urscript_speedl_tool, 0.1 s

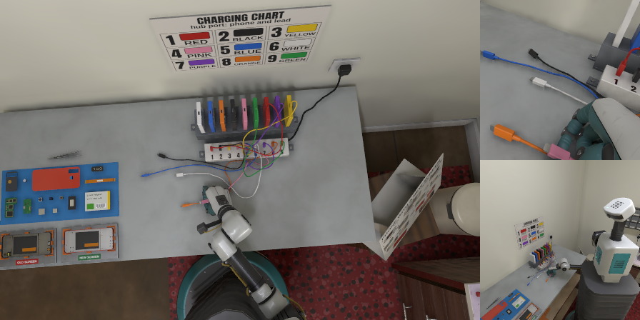R -133 1274 73, -41 91 -6, -20 -3 98, 2, tips 18 33 107, 19 56 107, 7 45 63, -10 43 56, -22 42 51. Base. Camera 2091, -1 99 17, 100 1 0

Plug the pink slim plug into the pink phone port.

speedl(in_tool([0.015, -0.005, 0.010, 0.03, 0.28, 0.03]), a=5)
rq_move(255)
set_thumb([0.000, 0.000, 0.000])
set_index([0.000, 0.000, 0.000])
set_middle([0.000, 0.000, 0.000])
set_ring([0.000, 0.000, 0.000])
set_little([0.000, 0.000, 0.000])
set_base([0.000, 0.000, 0.00])
